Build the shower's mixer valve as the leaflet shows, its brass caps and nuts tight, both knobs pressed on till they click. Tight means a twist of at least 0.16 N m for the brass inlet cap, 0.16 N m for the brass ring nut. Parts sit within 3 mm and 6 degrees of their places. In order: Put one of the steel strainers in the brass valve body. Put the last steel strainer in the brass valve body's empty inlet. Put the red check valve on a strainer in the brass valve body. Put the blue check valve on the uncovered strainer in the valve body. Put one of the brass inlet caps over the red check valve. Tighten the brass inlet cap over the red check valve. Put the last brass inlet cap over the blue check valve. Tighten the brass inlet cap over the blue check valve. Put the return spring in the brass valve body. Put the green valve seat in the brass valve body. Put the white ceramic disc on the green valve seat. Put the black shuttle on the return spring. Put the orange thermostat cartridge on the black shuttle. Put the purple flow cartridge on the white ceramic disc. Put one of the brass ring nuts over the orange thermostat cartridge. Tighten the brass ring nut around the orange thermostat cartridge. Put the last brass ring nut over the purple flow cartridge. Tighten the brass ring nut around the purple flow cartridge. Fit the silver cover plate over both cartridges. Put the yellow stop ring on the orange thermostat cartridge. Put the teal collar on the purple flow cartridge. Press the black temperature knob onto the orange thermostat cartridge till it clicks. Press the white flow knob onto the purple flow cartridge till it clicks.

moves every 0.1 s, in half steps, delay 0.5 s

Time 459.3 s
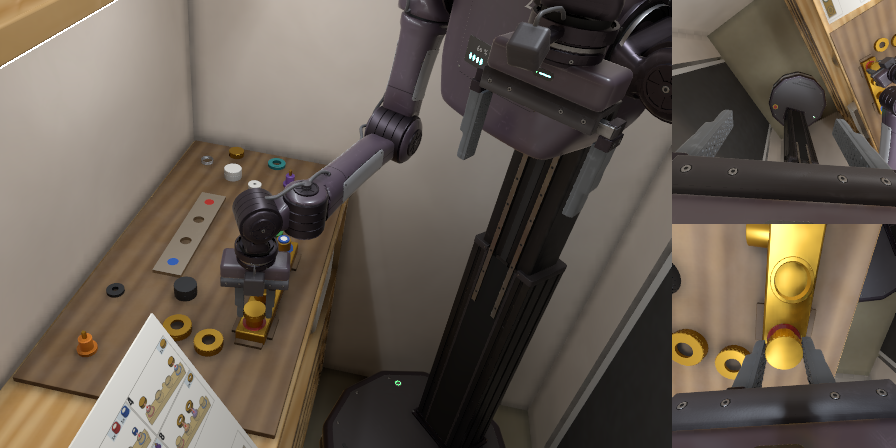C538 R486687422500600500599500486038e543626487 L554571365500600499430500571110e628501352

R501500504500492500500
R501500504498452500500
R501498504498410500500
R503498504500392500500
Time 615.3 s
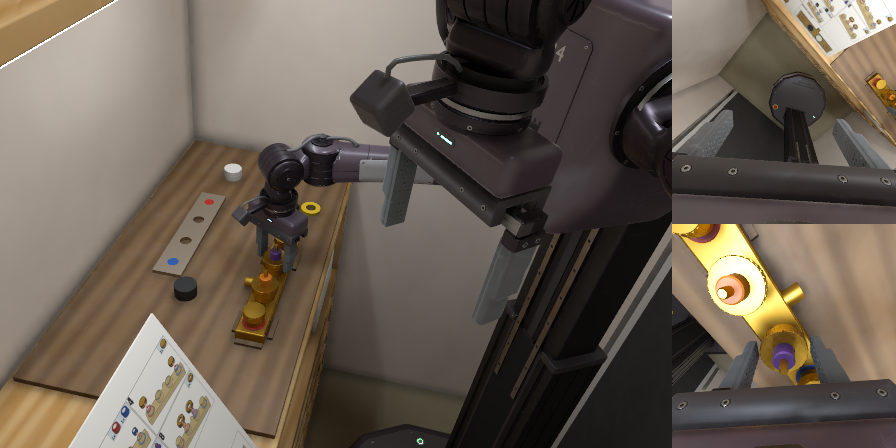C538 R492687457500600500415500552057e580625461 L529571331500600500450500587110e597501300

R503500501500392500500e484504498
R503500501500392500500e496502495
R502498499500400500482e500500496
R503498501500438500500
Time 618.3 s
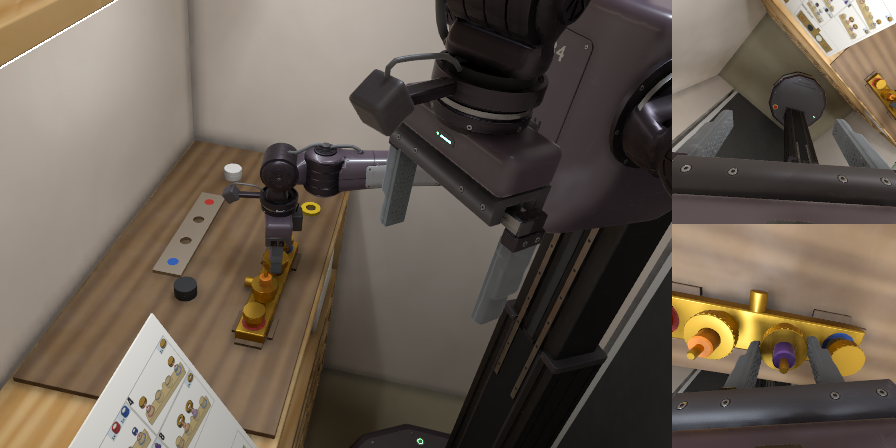C538 R492687458500600500499500600049e582624463 L529571331500600499450500587110e597501300

R500500500500610500500
R500500500500610500500
R500500500500608500500
R500500500500608500500
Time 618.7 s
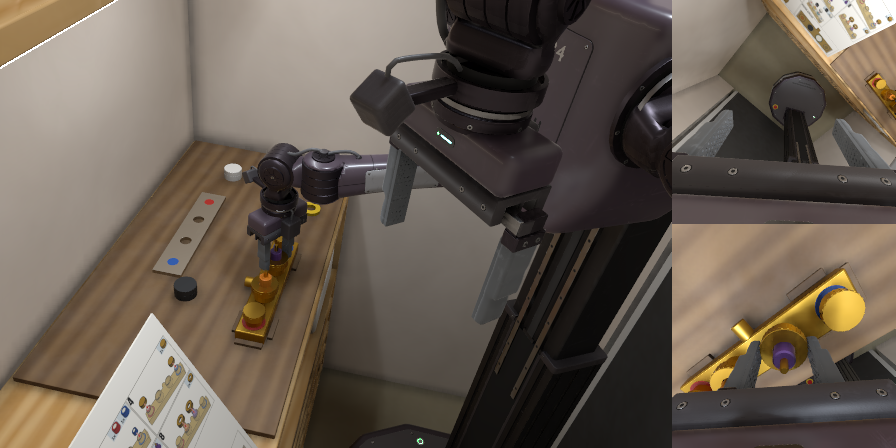C538 R492687457500600500580500559049e580625464 L529571331500600499450500587110e597501300

R500500500500610500500
R500500500500610500500e478502499
R500500500500610500500e491500499
R500500500500608500500e495500498
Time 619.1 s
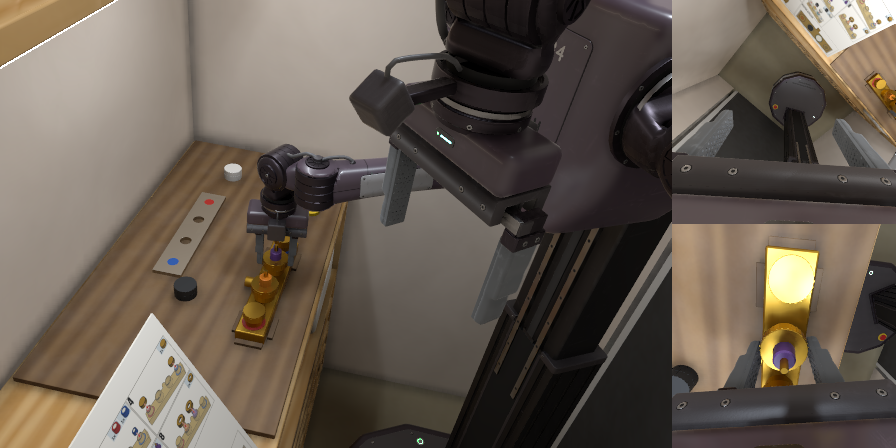C538 R492687457500600500600500490049e577625464 L529571331500600499450500587110e597501300

R503500501500602500500e496500500
R503500501500592500500e497502499
R503500501500576500500
R503500501500564500500e495502498
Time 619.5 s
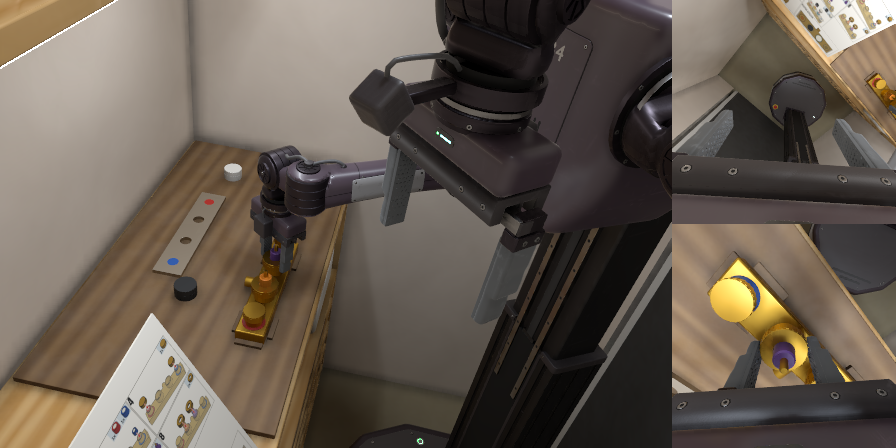C538 R492687457500600500560500420050e572626464 L529571331500600499450500587110e597501300

R502500499500550500500
R502500499500540500500
R502500499500526500500
hold
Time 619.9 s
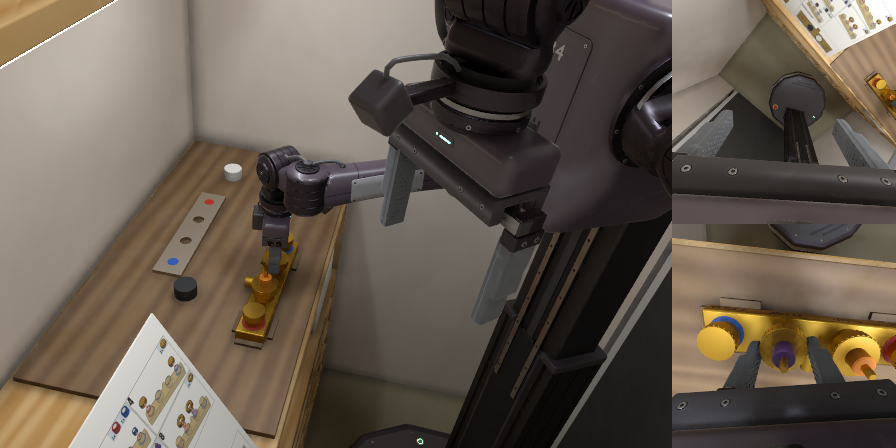C538 R492687458500600500495500400050e572626464 L529571331500600499450500587110e597501300

hold
R502500499500504500510
R502500499500504500508
hold
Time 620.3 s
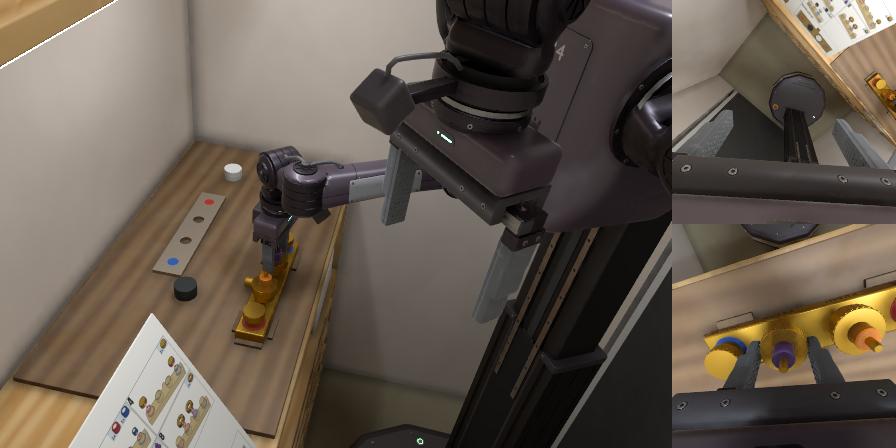C538 R492687458500600500463500407050e571626464 L529571331500600499450500587110e597501300

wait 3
R501496502500498500500
R500478504498480501500
R500460504498458501517
R495450509500432500500
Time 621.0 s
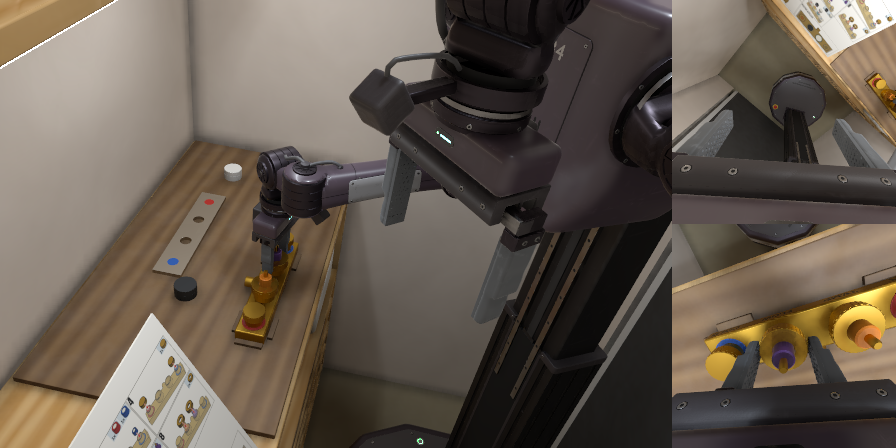C538 R492687457500600500461500408058e571626464 L529571331500600499450500587110e597501300

R486446513500410500500
R475454517500402500500
R468466522500400500500
R465480524502400504500
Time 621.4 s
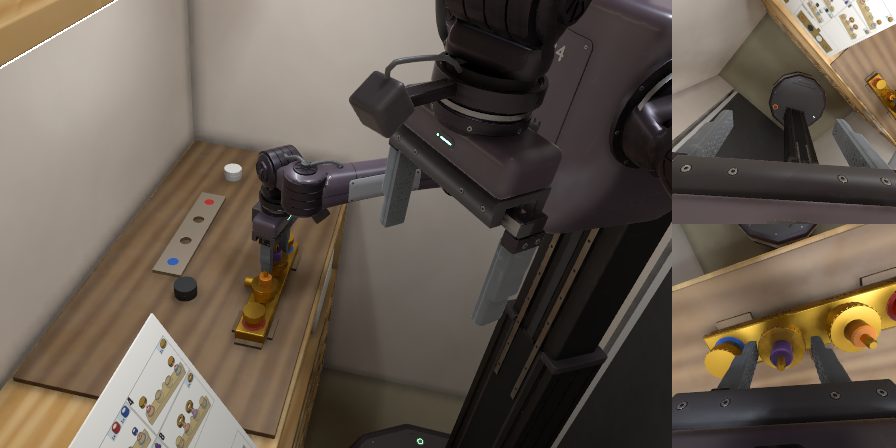C538 R491684457500600500471500404058e570626471 L529571331500600500450500587110e597501300

R463490525501400508500
R461498525505400511500
R463504525508400514500
R465508524510400513500
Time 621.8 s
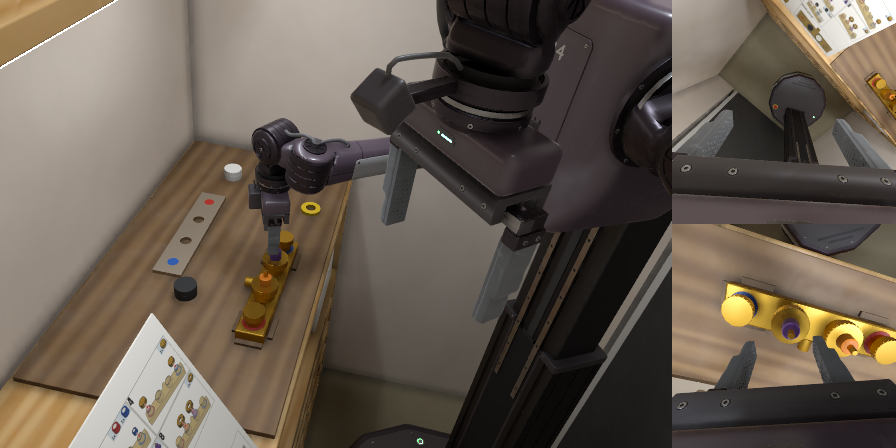C538 R488674460500600500528500404069e569625479 L529571331500600499450500587110e597501300

R464508522512400512500
R464508522514400507500
R466508523514400503500
R467508525515400500500
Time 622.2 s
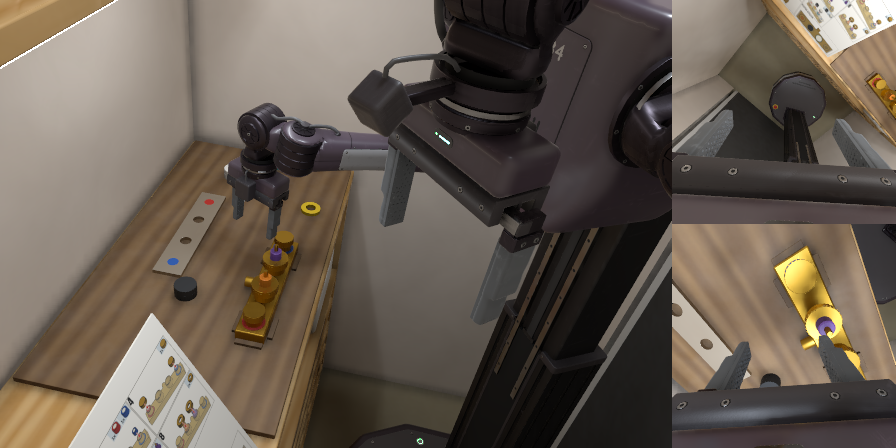C538 R478672466493600501591507460075e569626469 L529571331500600499450500587110e597501300

R469510524517400499500
R469508524517400499500
R469508524514400498500
R468508522514402496500
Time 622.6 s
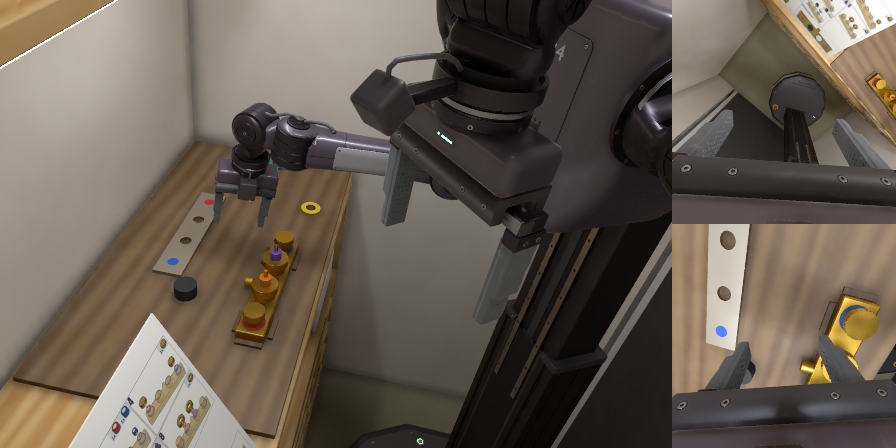C538 R470674471486599502593513535075e566627461 L529571331500600500450500587110e597501300

R466508523514402496500
R465510526514400496500
R465514526514400496500
R465518526513400494500
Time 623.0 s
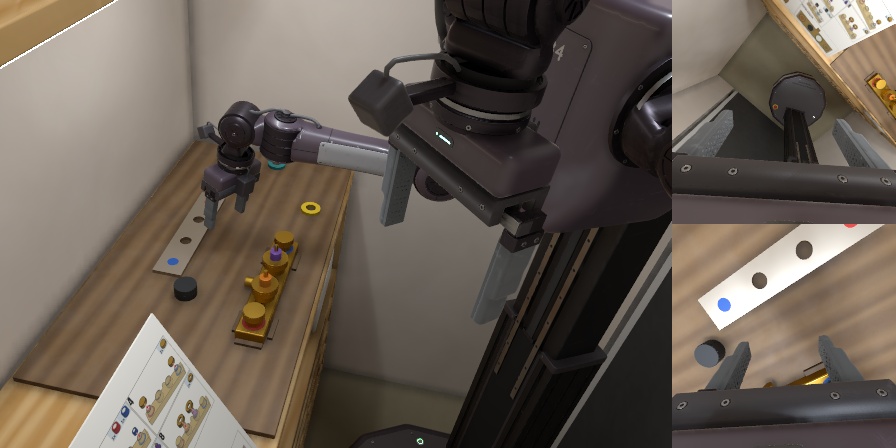C538 R463676476485599503541504591075e559627462 L529571331500600499450500587110e597501300

R465522526512402493500
R468532522507404486500e424474550
R474540520503410481500
R484540513500430485500
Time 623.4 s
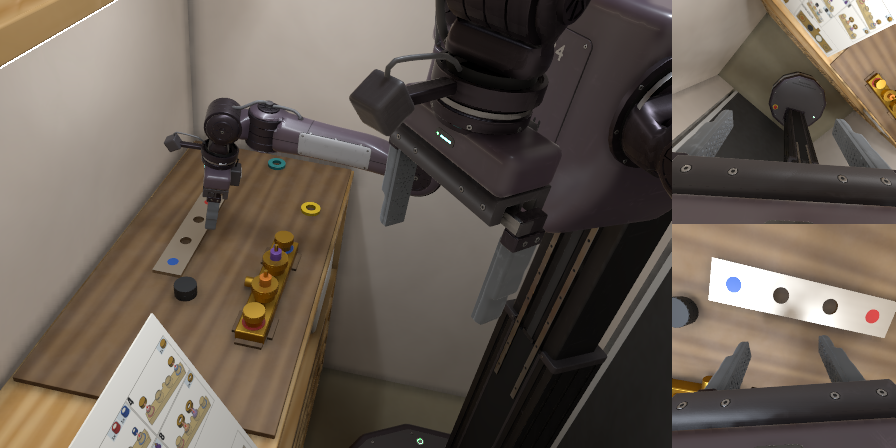C538 R455679481487599502467493594075e549626465 L529571331500600500450500587110e597501300

R494538507499452492500
R503522501498476496500
R504504500500492500500
hold
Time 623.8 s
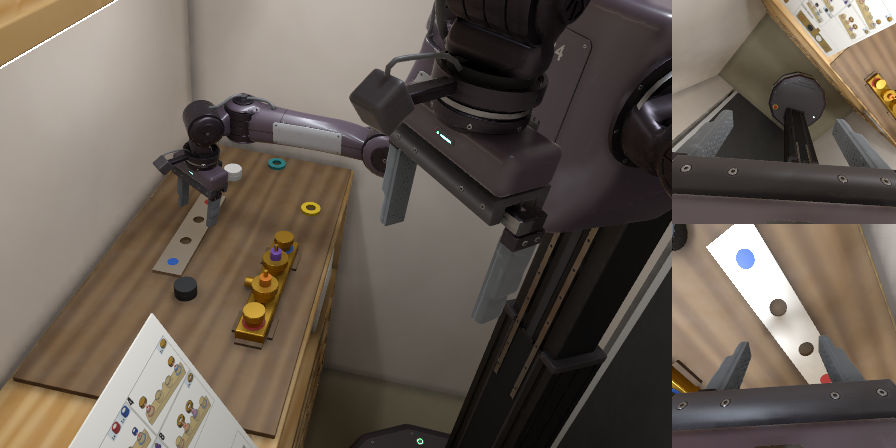C538 R447686486494600502411494546075e534621476 L529571331500600499450500587110e598501300

hold
hold
hold
R503498497
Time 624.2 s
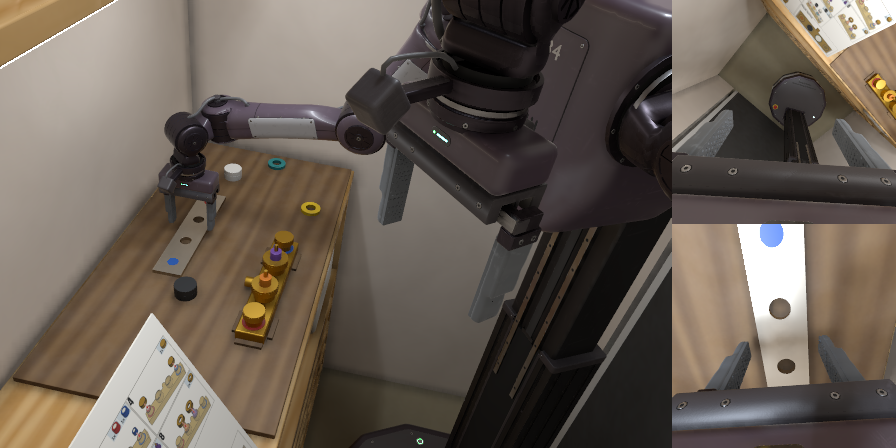C538 R445692488500600500401500516075e529618480 L529571331500600499450501587110e598501300

R503498497
hold
hold
hold
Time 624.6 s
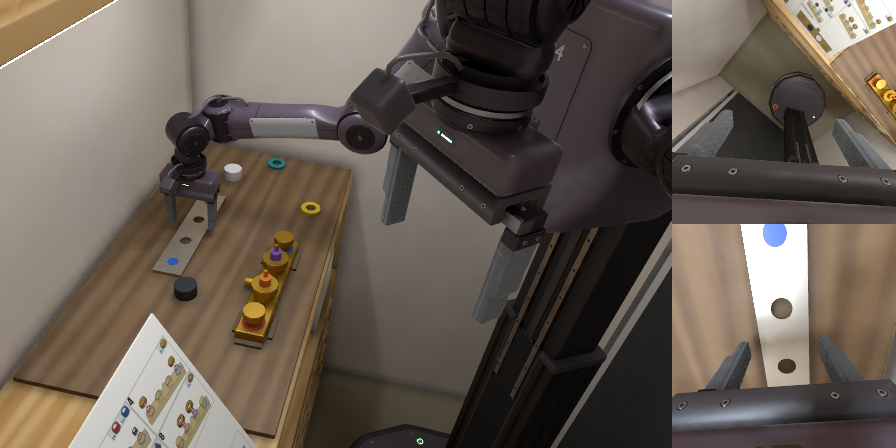C538 R445692488500600500401500516075e529618480 L529571331500600499450500587110e598501300

hold
R503506501
R501514502
R503518501
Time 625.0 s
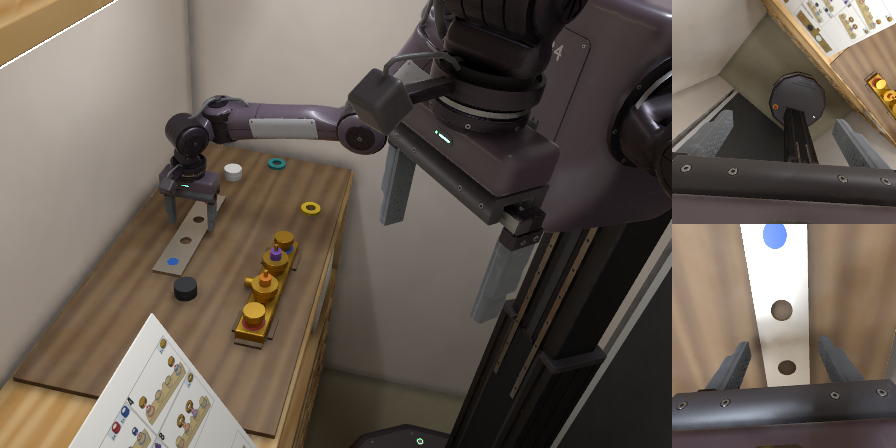C538 R445692487500600500401500516075e529618480 L529571331500600499450501587110e598501300

R503516501
R503512501
R502506499500502500478
hold
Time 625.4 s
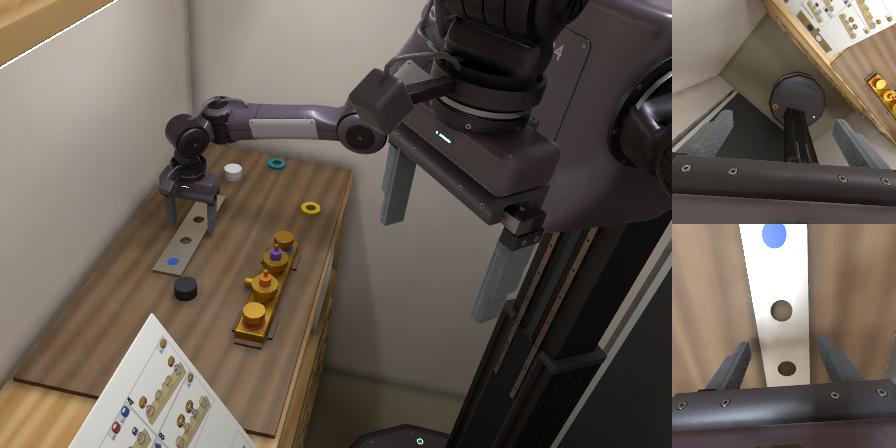C538 R445694487500600500401500516075e528617480 L529571331500600499450500587110e598501300

hold
hold
hold
hold
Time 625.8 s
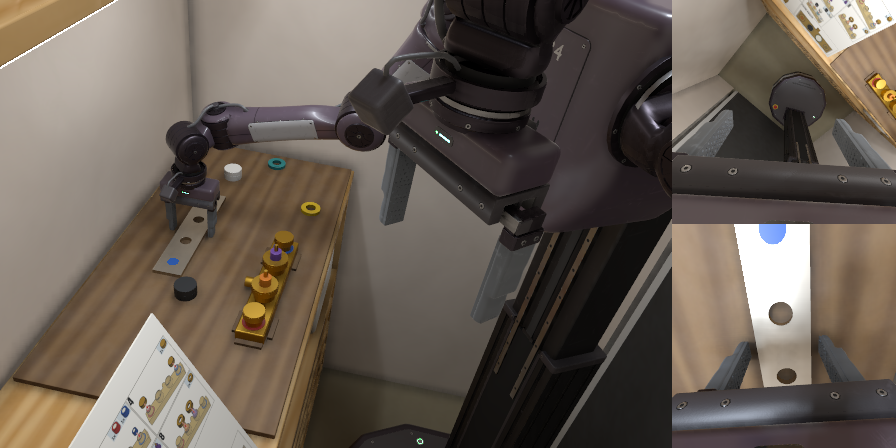C538 R445697488500600500401500516075e528617481 L529571331500600499450500587110e598501300

R503494501500502500500
R502474499499514503491
R501446497501528506500
R501428497502546521500
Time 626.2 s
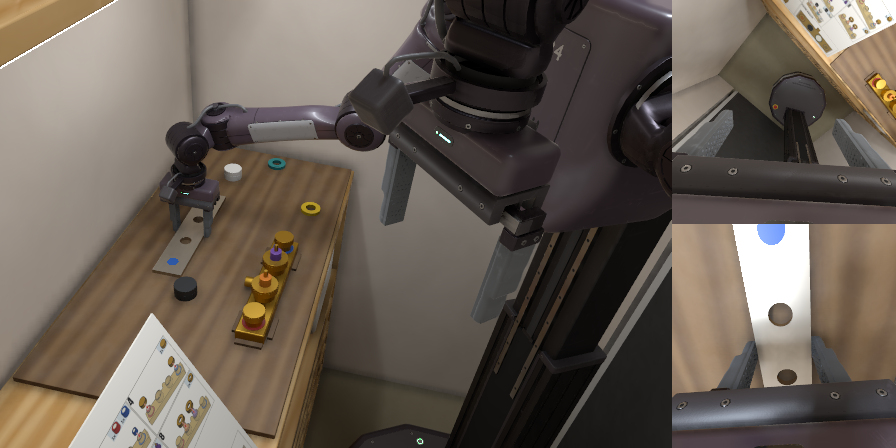C538 R445697487500600500401500517058e528617481 L529571331500600499450500587110e598501300

R502418495502560534500
R508416492496568532500
R511420489491572525500
R514428483486574519500
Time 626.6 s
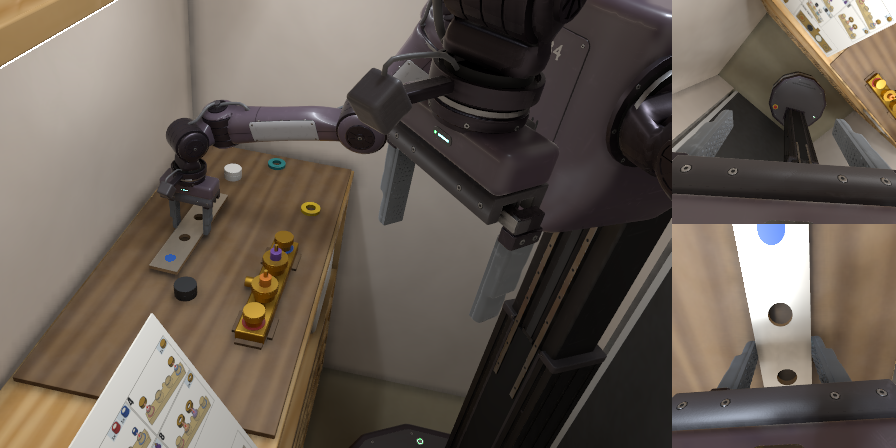C538 R445694488499600500403499524058e529618480 L529571331500600499450501587110e598501300

R521436478481574512500
R531448471480574509500
R540460466478576505500
R546474461476576504500
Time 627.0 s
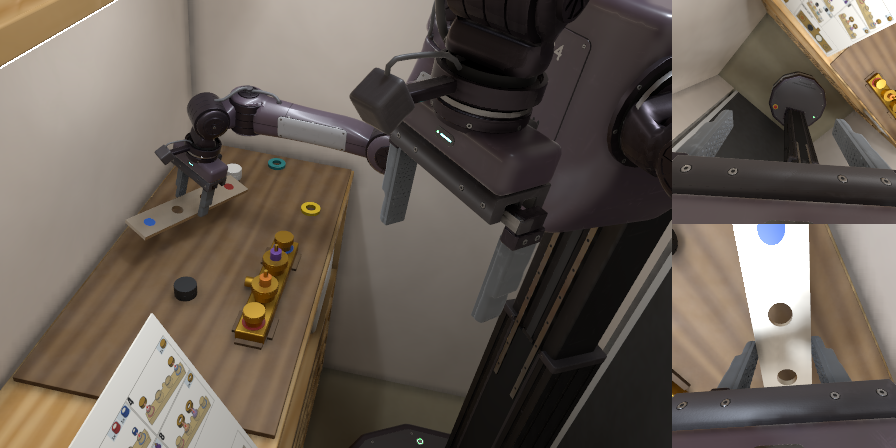C538 R446677486479598504427481566058e543624474 L529571331500600499450501587110e598501300

R550486459476574504500
R551496456476574504500
R549498457476576504500
R549500457475576502500
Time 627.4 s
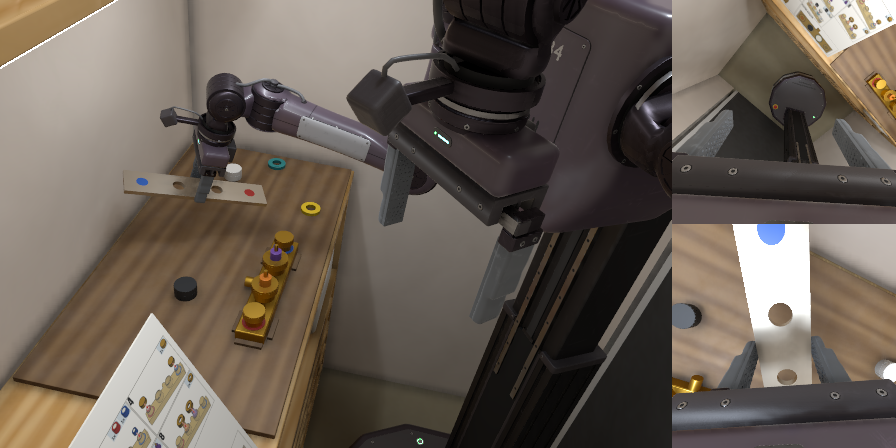C538 R451664481473596505477488597058e552627464 L529571331500600499450501587110e597501300

R551500456474574500500
R554498453474574500500
R556498454475574498500
R558502453478574490500
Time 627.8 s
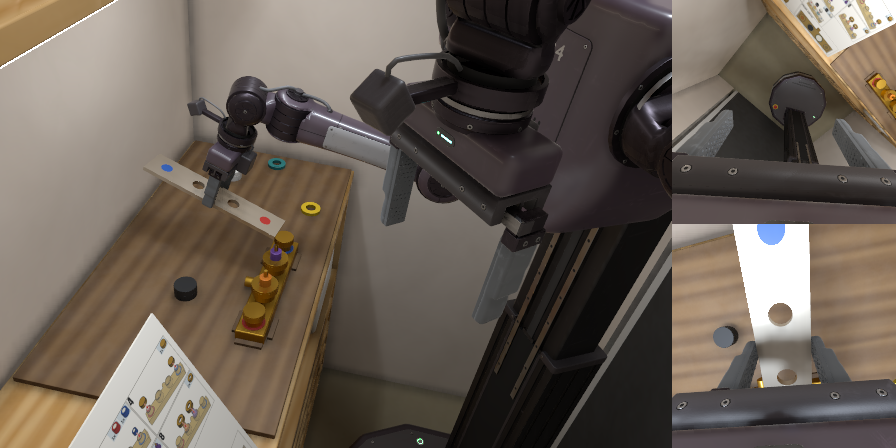C538 R463662470472596503542510590058e567627461 L529571331500600499450500587110e597501300

R562508452480572478500
R562522456488566468500
R557536460495560463500
R539544475497546473500
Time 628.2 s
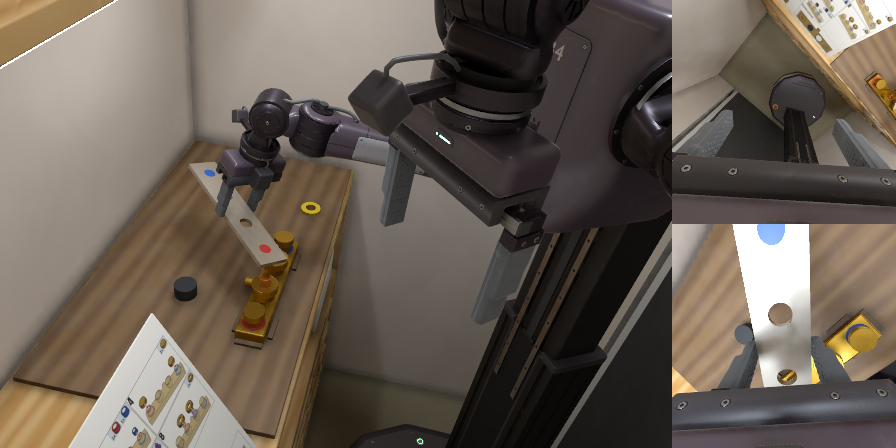C538 R473662461473596500580523555058e576625463 L529571331500600499450500587110e597501300

R520544487499532487500
R511528495500516496500
hold
hold
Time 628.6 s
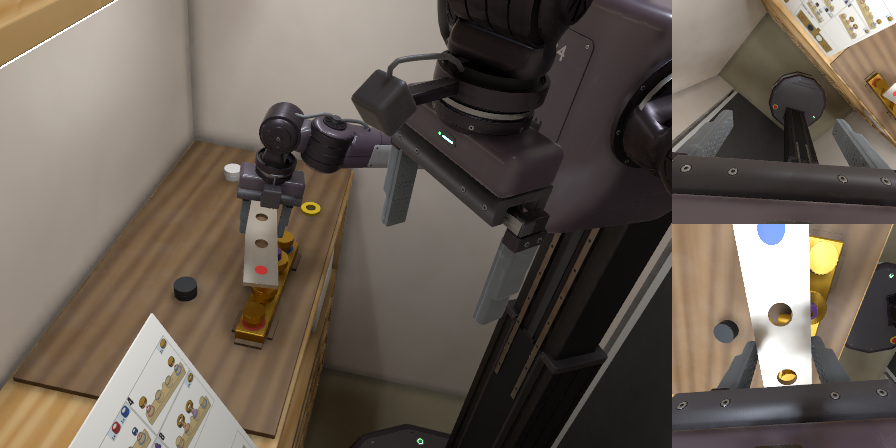C538 R488667450494600500600506498058e575624475 L529571331500600500450500587110e597501300

hold
hold
hold
R501498502
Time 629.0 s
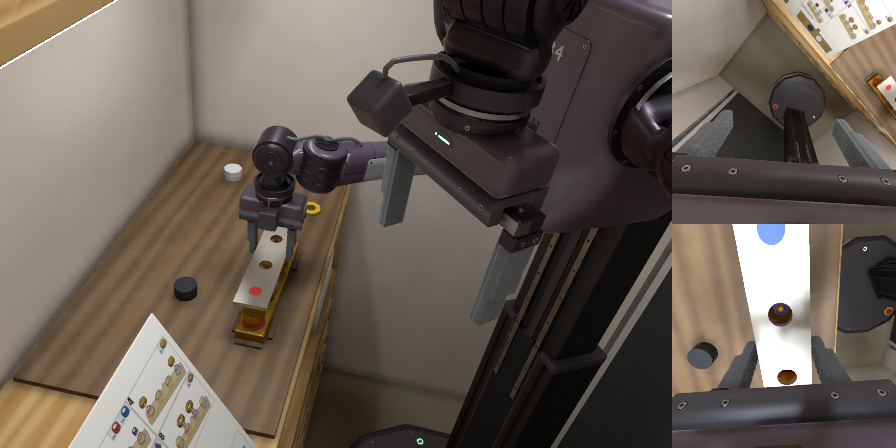C538 R490673448500600500599500483058e575625474 L529571331500600500450500587110e597501300

R499498503
hold
hold
R503498501
